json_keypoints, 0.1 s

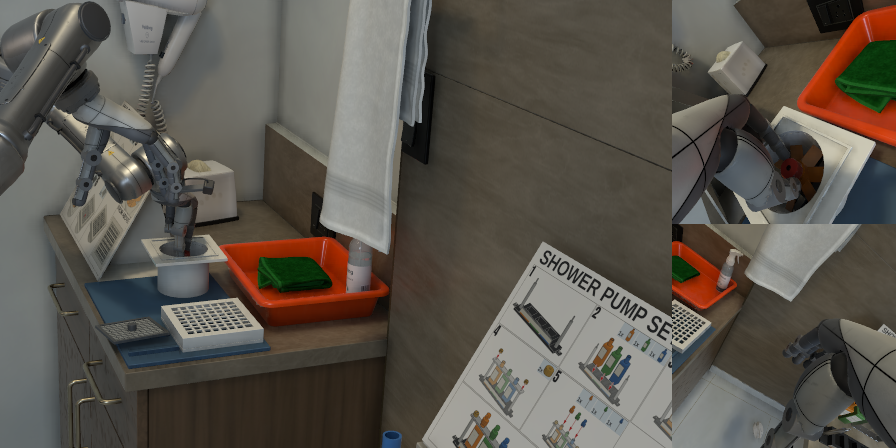R 553 -294 362, 0 0 -100, 100 0 0, 104, tips 9 -10 133, 25 112 135, 7 113 135, -11 113 131. L 753 194 88, 0 0 -100, -45 -89 0, 13, tips 15 -30 134, 17 -70 135, 7 -47 79, -11 -44 71. Base. Camera 293 -1726 818, 35 88 -32, 93 -35 6
{"right": {"points": [553.1, -293.8, 481.9, 491.0, -293.7, 362.1, 614.7, -293.7, 361.8], "thumb": [8.8, -9.9, 133.1], "index": [24.9, 112.2, 134.9], "middle": [6.5, 112.7, 135.3], "ring": [-11.4, 113.1, 131.3]}, "left": {"points": [753.5, 193.9, 207.6, 746.0, 179.4, 87.6, 760.7, 208.6, 87.5], "thumb": [15.2, -29.8, 133.7], "index": [16.6, -70.5, 134.7], "middle": [7.3, -46.8, 78.9], "ring": [-10.8, -43.6, 71.2]}, "base": [0.0, 0.0, 0.000]}

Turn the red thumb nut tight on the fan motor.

{"right": {"points": [553.3, -294.4, 481.5, 491.2, -294.3, 361.6, 614.9, -294.2, 361.3]}, "left": {"points": [754.2, 192.9, 207.6, 752.3, 176.5, 87.5, 755.4, 209.6, 87.6], "thumb": [15.6, -29.2, 133.8], "index": [16.6, -71.1, 134.7], "middle": [7.2, -46.9, 79.4], "ring": [-10.8, -43.6, 71.3]}}
